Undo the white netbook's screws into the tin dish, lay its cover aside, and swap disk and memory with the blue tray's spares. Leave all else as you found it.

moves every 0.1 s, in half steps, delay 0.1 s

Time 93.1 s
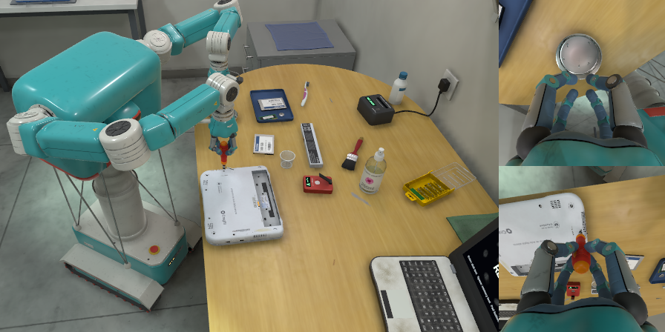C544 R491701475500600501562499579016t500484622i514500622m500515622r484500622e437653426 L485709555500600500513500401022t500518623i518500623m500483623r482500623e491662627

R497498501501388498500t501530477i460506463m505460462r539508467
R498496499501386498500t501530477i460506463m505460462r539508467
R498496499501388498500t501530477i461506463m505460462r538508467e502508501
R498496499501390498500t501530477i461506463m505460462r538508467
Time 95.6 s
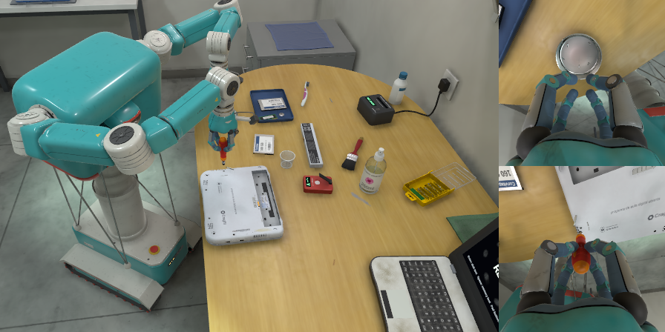C544 R491696475499600499420499440017t500484622i514500622m500514622r484500622e438657428 L485709555500600500513500401022t500518623i518500623m500483623r482500623e491662627

R499500502500544500500t501523485i469508477m506464470r529510480
R497504501500584500500t501523485i469508477m506464470r529510480e499494497
R497504501499604502500t501523485i469508477m506464470r529510480
R497500501499608502500t501526483i466507473m505462466r533509476
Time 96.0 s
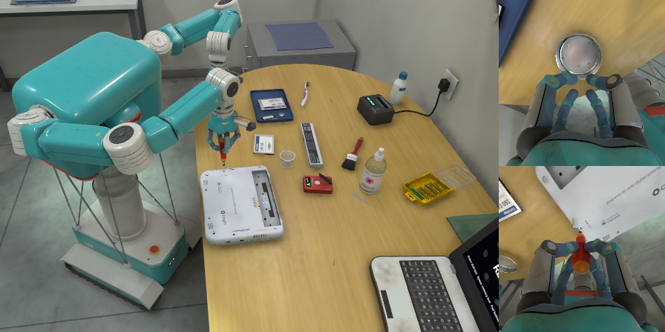C544 R491698475499600500403499477017t500484622i514500622m500514622r484500622e438657427 L485709555500600500513500401022t500518623i518500623m500482623r482500623e491662627

R499500504499608502500t501528479i463507467m504459460r536508471
R499500502500606500500t501530476i460506462m504458455r539508466e499492497
R499500502500608500500t501530476i460506462m504459459r539508466
R497498501500608500500i460506463m505461464r539508467
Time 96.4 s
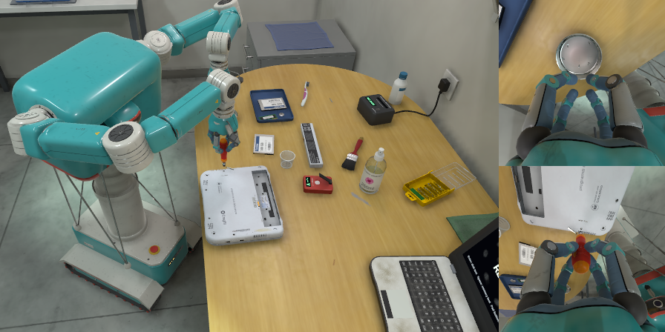C544 R491698475499600501415499553016t500484622i514500622m500514622r484500622e438656427 L485709555500600500513500401022t500518623i518500623m500483623r482500623e491662627

R497500501499608502500i461506463m505461464r539508466e498494499
R499500502499606502500i461506463m505460462r539508466
R499498502499606502500t501530477i460506463m505460461r539508467
R500500500499608502500t501530477i460506463m505460462r539508467e497488501
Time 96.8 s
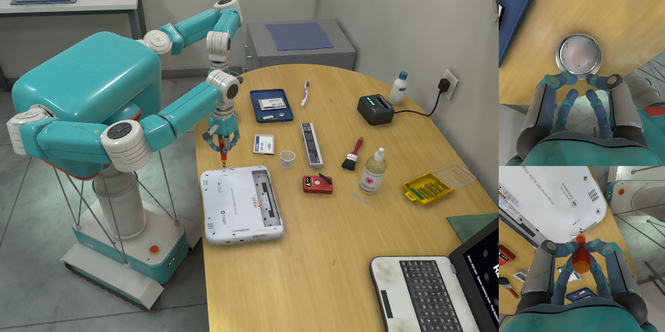C544 R491699475499600501479499598016t500485621i514500622m500515622r484500622e438655427 L485709555500600500513500401022t500518623i518500623m500483623r482500623e491662627

R500500500500610500500t501530477i460506463m505460463r539508467
R499498502500608500500t501530477i461506463m505460462r539508466
R497500501499606502500t501530477i461506463m505460462r539508467
R499502502499600502500t501530477i460506463m505460462r539508467e496488500
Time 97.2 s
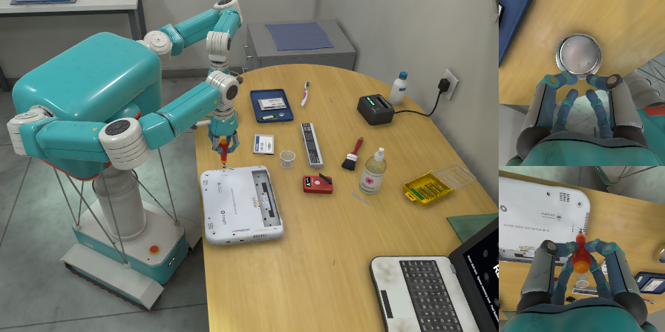C544 R491699475500600501556499583016t500485621i514500622m500515622r484500622e437653427 L485709555500600500513500401022t500518623i518500623m500483623r482500623e491662627

R499504502500562500500t501530477i460506463m505460462r539508467
R497504501500532500500t501530477i460506463m505460462r539508466
R498504499500552500500t501528479i462507467m505462466r537509470
R500500500499592502500t501523485i468508476m506467475r530510479
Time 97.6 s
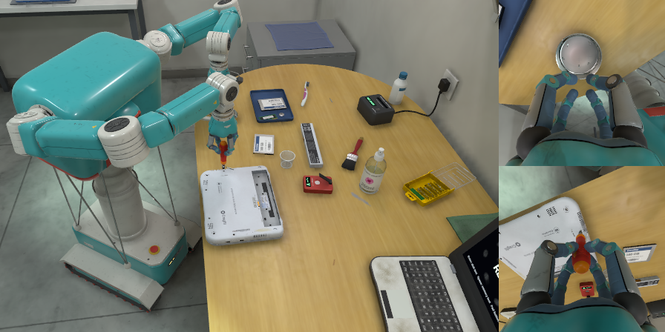C544 R491701475501600501586499551016t500485622i514500622m500515622r484500622e437651427 L485709555500600500513500401022t500518623i518500623m500483623r482500623e491662627

R500496500499614502500i469508477m506467475r529510480e498484506
R497496501499616502500t501525483i466507473m505462466r533509476
R498496499498616499500t501528480i463507468m504459460r536508471
R498498499500618500500t501530476i460506462m504458455r539508466e496480505
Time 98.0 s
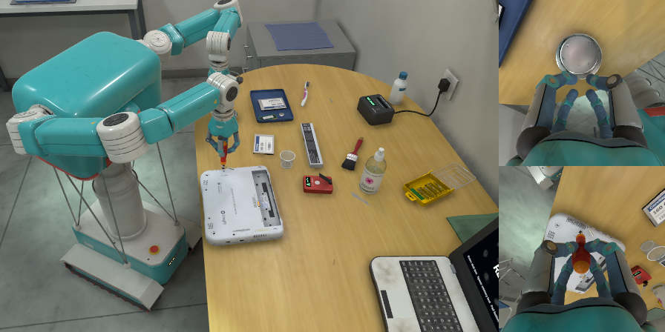C544 R491701475501600500596499471017t500484622i514500622m500514622r484500622e436649428 L485709555500600500513500401022t500518623i518500623m500483623r482500623e491662627

R498498499500618500500i460506463m504459460r539508467
R497496501499618502500i460506463m505461464r539508467
R497496501499618502500t501530477i460506463m505461464r539508467
R497496501499618502500t501530477i460506463m505460462r539508467e496482509
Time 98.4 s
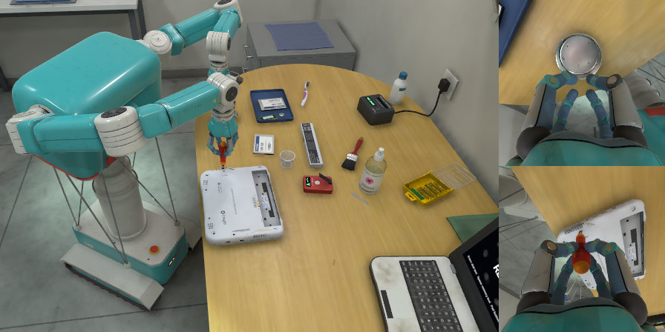C544 R491701475500600499540499408016t500485621i514500622m500515622r484500622e435645429 L485709555500600500513500401022t500518623i518500623m500483623r482500623e491662627

R497498501500620500500t501530477i460506463m505460461r539508467
R497496501498602499500t501530477i460506463m505460462r539508467
R498496499500524500500t501530477i460506463m505460462r539508466
R500496500500438500500t501530477i460506463m505460462r539508466e501508496
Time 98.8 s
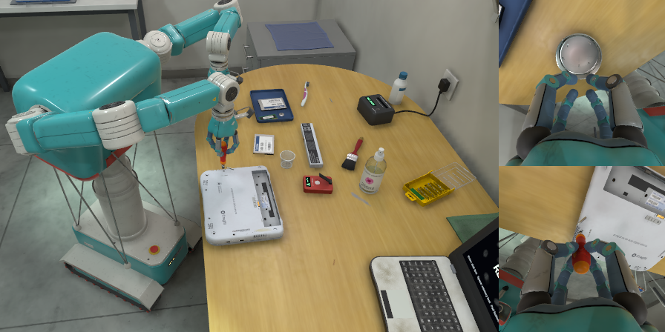C544 R491701475500600499467499406016t500485622i514500622m500515622r484500622e435642430 L485709555500600500513500401022t500518623i518500623m500483623r482500623e491662627

R500498500500396500500t501526482i465507471m506464470r534509474
R499498502501390498500t501524484i468508475m506467474r531510478
R499498502501388498500t501526481i464507470m505462466r534509473e503516493
R500496500501388498500t501529478i461506465m504458457r537508469
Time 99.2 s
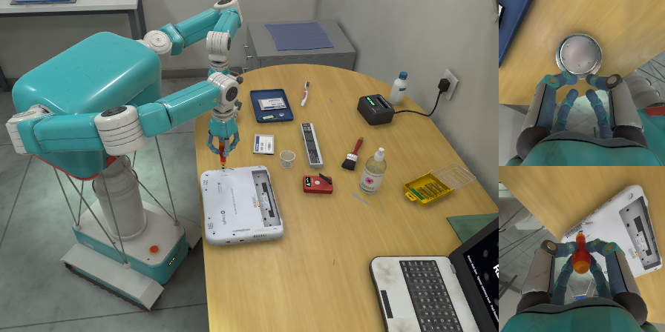C544 R491701475501600499538499408017t500484622i514500622m500515622r484500622e435645429 L485709555500600500513500401022t500518623i518500623m500482623r482500623e491662627

R499496502501388498500t501530477i460506463m504458456r539508467
R497498501500388500500t501530477i460506463m505460461r539508466e502516494
R497498501500388500500t501530477i460506463m505461464r539508466
R499496502501388498500t501530477i460506463m505461464r539508467
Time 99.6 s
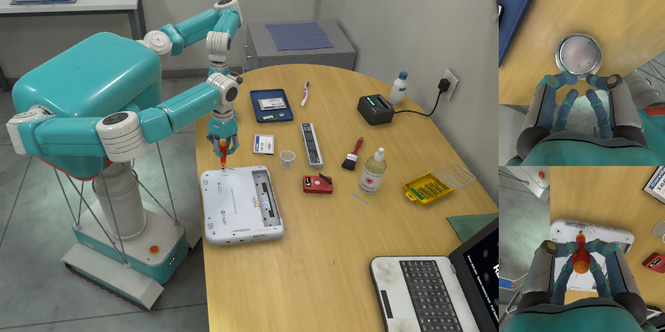C544 R491701475501600500594499466016t500485622i514500622m500515622r484500622e436648428 L485709555500600500513500401022t500518623i518500623m500483623r482500623e491662627

R497496501501388498500t501530477i461506463m505460462r539508467e500512494
R497496501501388498500t501530477i461506463m504460461r539508466
R499496502501388498500t501530477i461506463m505460461r539508466
R498498499500388500500t501530477i460506463m505460462r539508466e506512502
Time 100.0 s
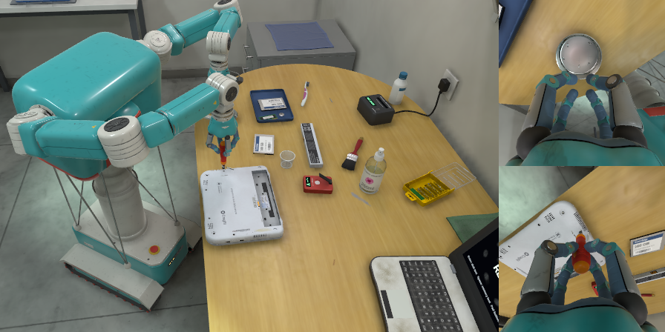C544 R491701475501600501589499546016t500485622i514500622m500515622r484500622e437651427 L485709555500600500513500401022t500518623i518500623m500483623r482500623e491662627

R498498499498386499500i460506463m505460462r539508466
R497496503501388498500i461506463m505460462r539508466
R497498501501388498500i461506463m505460462r539508466
R498496499501388498500i461506463m505460462r539508466e502506501
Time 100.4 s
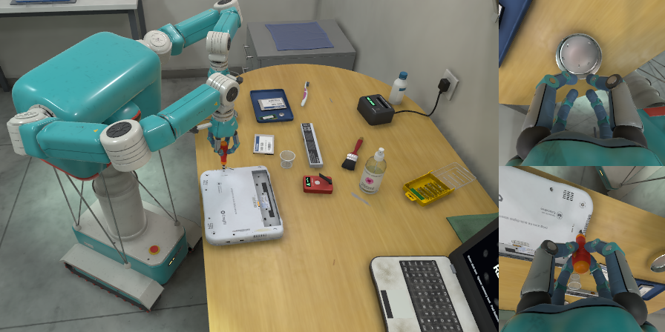C544 R491701475500600501526499597016t500485622i514500622m500515622r484500622e437654427 L485709555500600500513500401022t500518623i518500623m500483623r482500623e491662627

R497496501501388498500i461506463m505460462r539508466
R497496501501388498500i461506463m505460462r539508466
R498498499499388497500i461506463m505460462r539508466
R498496499499388497500i461506463m505460462r539508466e502506501
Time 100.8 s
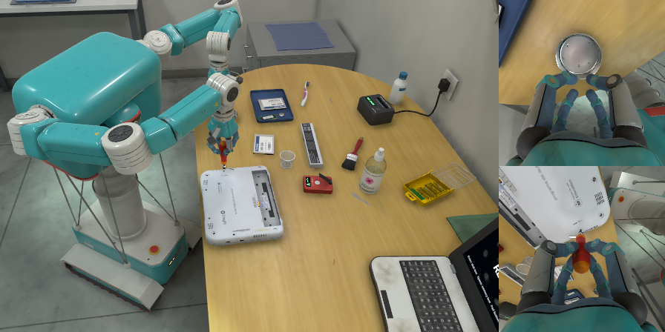C544 R491701475499600501446499584016t500485622i514500622m500515622r484500622e438656427 L485709555500600500513500401022t500518623i518500623m500482623r482500623e491662627

R498496499500386500500i461507463m505460462r539508466
R498496499500388500500i461507463m505460462r539508466
R498498499501388498500t501529477i461507463m505460462r539508466e502502501
R498498499501388498500t501529477i461507463m505460461r539508466
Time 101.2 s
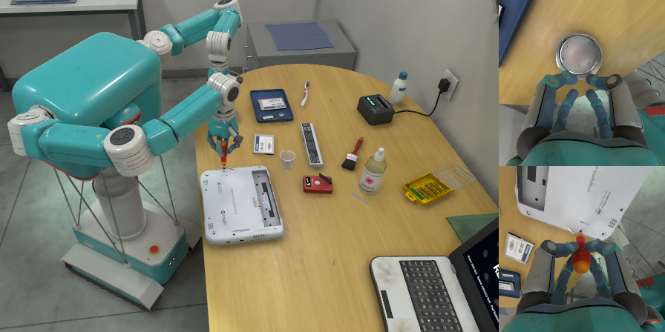C544 R491701475499600500401499517016t500485622i514500622m500515622r484500622e438658427 L485709555500600500513500401022t500518623i518500623m500482623r482500623e491662627

R500496500501388498500t501529477i461507463m505460461r539508466
R500496500500394500500i461507463m505460461r539508466
R500494500500434500500i461507463m505460462r539508466
R497490501i461507463m505460462r539508466
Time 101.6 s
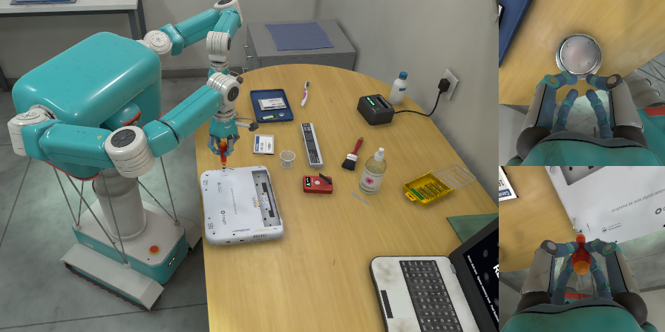C544 R491701475499600499418499443016t500485621i514500622m500515622r484500622e439659427 L485709555500600500513500401022t500518623i518500623m500483623r482500623e491662627

R497490501501496498500t501528480i462507467m505462466r536509470
R497490501t501523485i468508476m506467475r530510479
R498488499t501522486i469508478m506467475r529510481
R500486500i469508477m506464470r529510480
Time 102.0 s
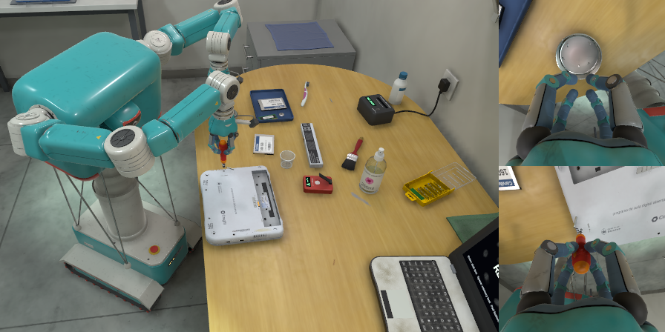C544 R491699475500600500420499439017t500484622i514500622m500515622r484500622e439659427 L485709555500600500513500401022t500518623i518500623m500482623r482500623e491662627

R499484502i469508477m506464470r529510480
R497484501i469508477m506464470r529510480
R497488501i469508477m506464470r529510480
Ri469508477m506464470r529510480
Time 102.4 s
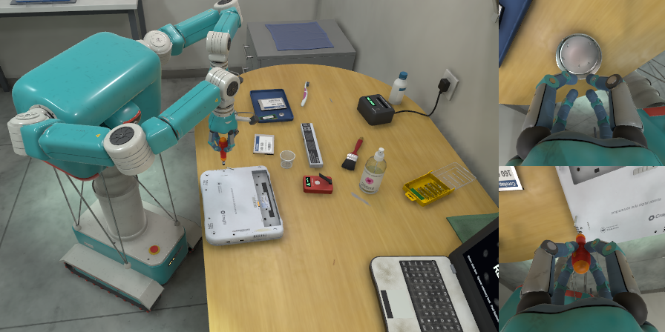C544 R491697475500600500420499440017t500484622i514500622m500514622r484500622e439658427 L485709555500600500513500401022t500518623i518500623m500483623r482500623e491662627

Ri469508477m506464470r529510480
Ri469508477m506464470r529510480
R497498501500508500500i469508477m506464470r529510480
R497500501499546502500i469508477m506464470r529510480e501494503
R497504501499588502500i469508477m506464470r529510480
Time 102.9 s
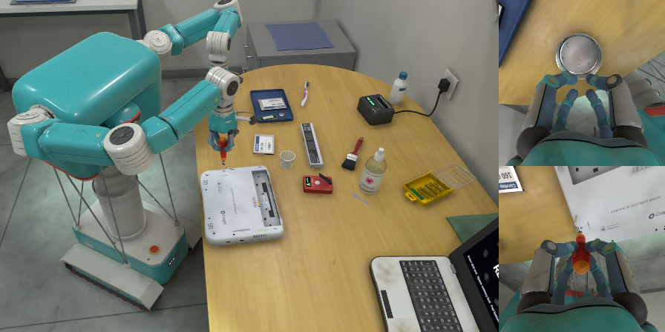C544 R491697475499600500417499445017t500484622i514500622m500514622r484500622e439657428 L485709555500600500513500401022t500518623i518500623m500483623r482500623e491662627

R500502500498608499500i469508477m506464470r529510480
R499500502500610500500t501526482i466507472m505462465r533509475e499490497
R497498501499612502500t501528479i463507467m504459460r536508471
R497498503499612502500t501530476i460506462m504458455r539508466
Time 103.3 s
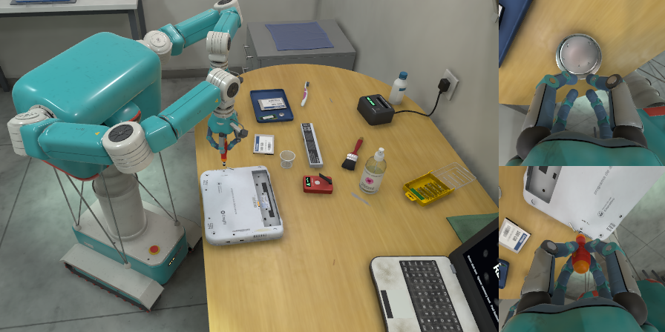C544 R491697475499600500402499519017t500484622i514500622m500514622r484500622e438656427 L485709555500600500513500401022t500518623i518500623m500483623r482500623e491662627

R499498502499612502500i460506462m504459459r539508466
R499498502500612500500i460506463m505461463r539508467e498492499
R499498502500612500500i460506463m505461464r539508467
R497498501499612502500i460506463m505460463r539508467
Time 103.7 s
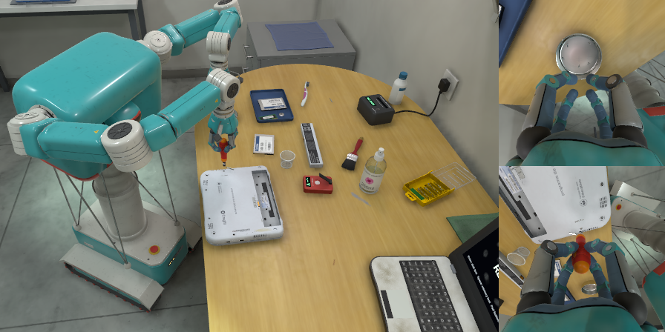C544 R491698475499600501448499586016t500485621i514500622m500515622r484500622e438655427 L485709555500600500513500401022t500518623i518500623m500483623r482500623e491662627

R499498502499612502500i460506463m505460461r539508466e496484500
R499498502499614502500i460506463m505460461r539508466
R500498500500612500500i460506463m505460462r539508467
R498500499499610502500i460506463m505460462r539508466
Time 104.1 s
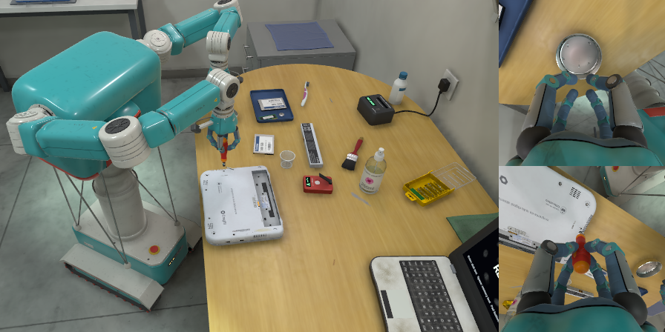C544 R491698475500600501528499596016t500485621i514500622m500515622r484500622e437652427 L485709555500600500513500401022t500518623i518500623m500482623r482500623e491662627

R500498500499612502500i460506463m505460462r539508466e497484503
R499498502500612500500t501530477i460506463m505460462r539508466
R499498502498612499500i460506463m505460462r539508466
R498498499499612502500i460506463m505460462r539508466
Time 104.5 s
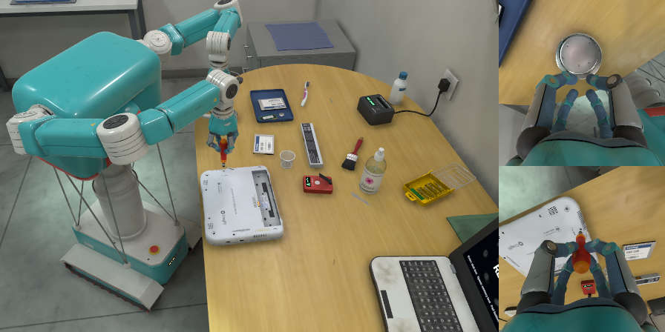C544 R491698475501600501590499544016t500485621i514500622m500515622r484500622e436649427 L485709555500600500513500401022t500518623i518500623m500482623r482500623e491662627

R497498501499612502500i460506463m505460462r539508466e498486506
R498500499500612500500i460506463m505460462r539508466
R500498500500612500500i460506463m505460462r539508466
R498498499499612502500i460506463m505460462r539508466e497482507
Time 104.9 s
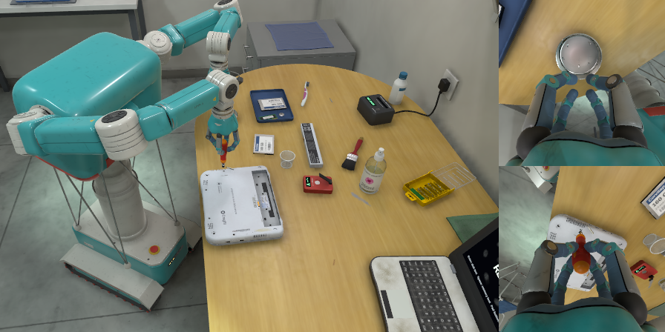C544 R491699475501600500593499463016t500485621i514500622m500515622r484500622e436647428 L485709555500600500513500401022t500518623i518500623m500483623r482500623e491662627

R497498501499612502500i460506463m505460462r539508466
R497498501500612500500i460506463m505460462r539508466
R497500501500612500500i460506463m505460462r539508466e495482507
R498498499499614502500i460506463m505460462r539508466
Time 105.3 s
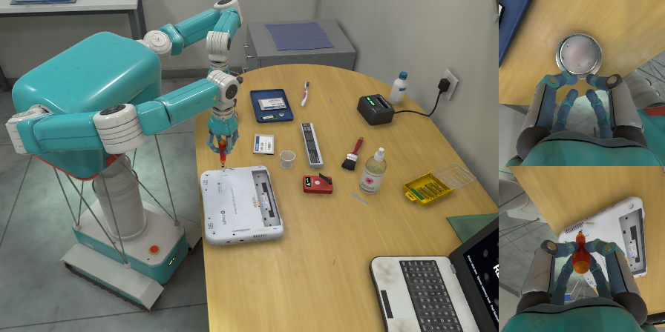C544 R491699475501600500536499407016t500485621i514500622m500515622r484500622e435644429 L485709555500600500513500401022t500518623i518500623m500482623r482500623e491662627

R497498501499612502500i461506463m505460462r539508466
R497502501498602499500i461506463m505460462r539508466
R497504501498566499500i460506463m505460462r539508466
R497504501500518500500i460507463m505460462r539508466
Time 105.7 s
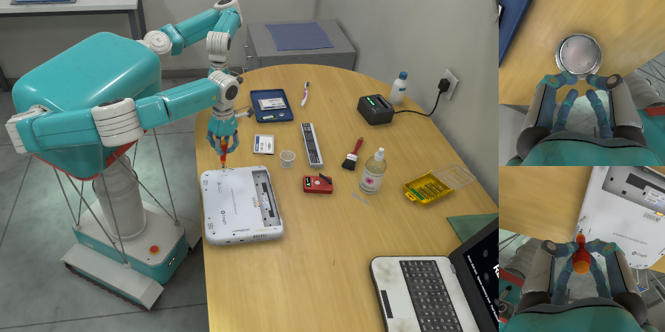C544 R491700475500600499461499408016t500485621i514500622m500515622r484500622e434640431 L485709555500600500513500401022t500518623i518500623m500483623r482500623e491662627

R500502500500458500500t501528480i462507467m505462466r537509470e503506499
R500500500500412500500t501523485i468508476m506467475r530510479
R499498502501392498500t501522486i469508477m506467475r529510480
R499496502501388498500t501524484i467508475m505463468r531509478e505516493
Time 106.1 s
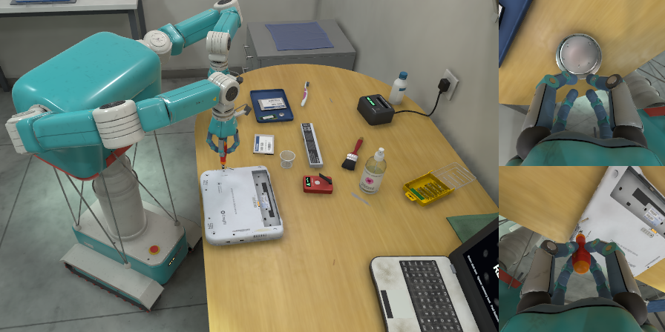C544 R491701475500600499498499400017t500484622i514500622m500515622r484500622e435642431 L485709555500600500513500401022t500518623i518500623m500482623r482500623e491662627

R500496500501388498500t501527481i464507470m505460462r535509473
R499496502500388500500t501529478i461506465m504458458r538508469
R498496499500388500500t501530476i460506462m504458457r539508466e503518493
R497496501501388498500i460506462m505460461r539508466
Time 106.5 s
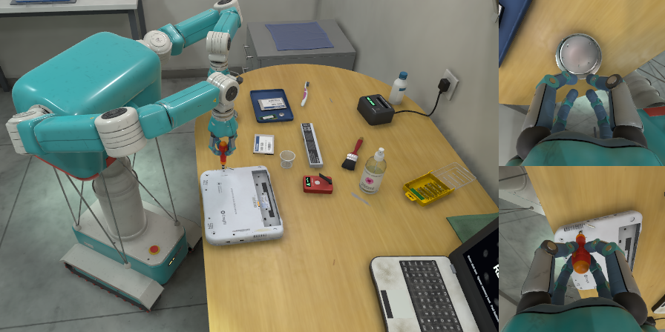C544 R492701475501600499572499431016t500484622i514500622m500514622r484500622e436646429 L485709555500600500513500401022t500518623i518500623m500483623r482500623e491662627

R497496501501388498500i460506463m505461464r539508467e502512494
R499498502500388500500i461506463m505461464r539508467
R499496502500388500500i460506463m505460462r539508467
R497498501500388500500t501530477i460506463m505460461r539508466e501512496
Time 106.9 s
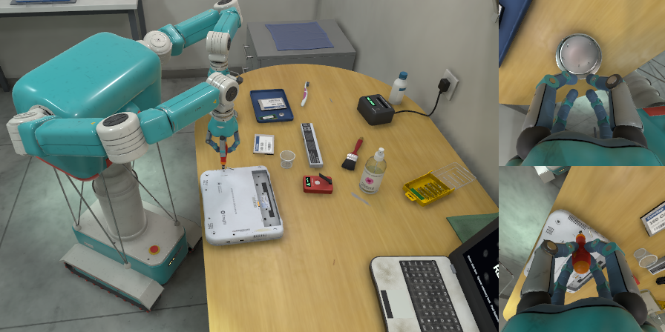C544 R492701475501600500600499507016t500485621i514500622m500515622r484500622e436649428 L485709555500600500513500401022t500518623i518500623m500482623r482500623e491662627

R498498499501388498500i460506463m505460462r539508467
R497496501501388498500i460506463m505460462r539508466
R497496501500388500500i460506463m505460462r539508466
R497498501500388500500i460506463m505460462r539508466e502508501
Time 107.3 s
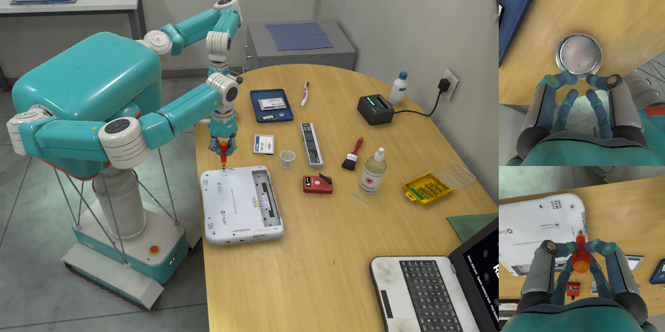C544 R491701475500600501562499578016t500485622i514500622m500515622r484500622e437652427 L485709555500600500513500401022t500518623i518500623m500483623r482500623e491662627

R497498501501388498500i460506463m505460462r539508466
R497496501501388498500i460506463m505460462r539508466
R498496499501388498500i460506463m505460462r539508466
R498496499501388498500i460506463m505460462r539508466e502508501
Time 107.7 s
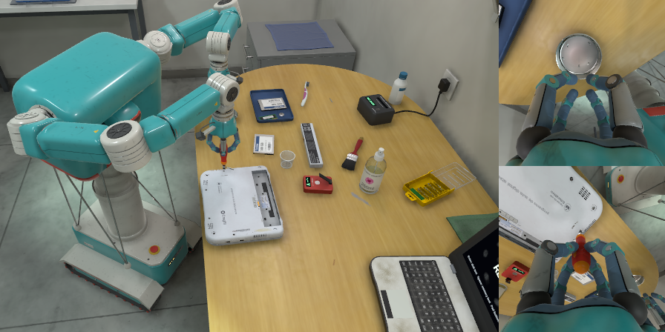C544 R491701475499600501484499599016t500485622i514500622m500515622r484500622e437654427 L485709555500600500513500401022t500518623i518500623m500483623r482500623e491662627

R498496499501390498500i460506463m505460462r539508466
R498498499499388497500i460506463m505460462r539508466
R498498499500388500500i460506463m505460462r539508466
R498496499500386500500i460506463m505460462r539508466e503506503
